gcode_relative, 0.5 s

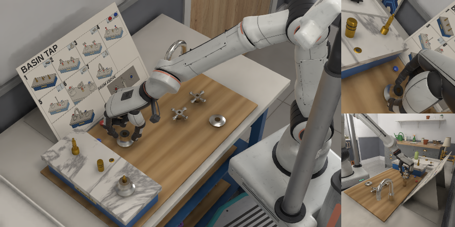R 426 410 48, -1 -1 -100, 71 71 -1, 22, tips 21 36 176, 22 97 178, 9 62 105, -14 58 94, -30 56 84. Camera -523 920 1352, 54 -39 -75, -58 -82 1

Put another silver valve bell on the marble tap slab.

G91 G1 X0.0 Y0.0 Z0.0 A0.0 B0.0 C0.0 S9.4
M100 (thumb) 0.1 4.5 0.0
M100 (index) 0.3 -7.0 0.2
